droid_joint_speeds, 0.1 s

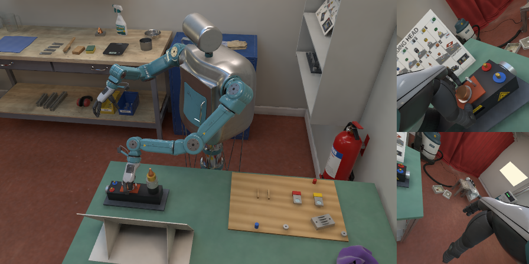R joints 29 47 -16 118 40 -90 31, 472 -315 249, 0 0 -100, 100 0 0, 96, tips 15 -12 123, 21 106 124, 4 106 125. L joints 47 -1 -52 58 -4 -90 92, 559 97 72, 3 -2 -100, -66 -75 0, 34, tips 15 -14 110, 16 -81 111, 6 -45 63. Torso joints 450. Base. Camera 866 1157 1283, -43 -64 -64, -83 56 -1

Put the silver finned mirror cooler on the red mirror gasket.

[0.00, 0.00, 0.00, 0.01, 0.00, 0.00, 0.00, 0.00, 0.000, 0.000, 0.000, 0.000, 0.000, 0.000, 0.000, 0.000, 0.000, 0.00, 0.02, 0.01, 0.09, 0.01, -0.07, -0.02, 0.64, 0.000, 0.000, 0.000, 0.000, 0.000, 0.000, 0.000, 0.010, 0.020, 0.000, 0.000, 0.000, 0.00]
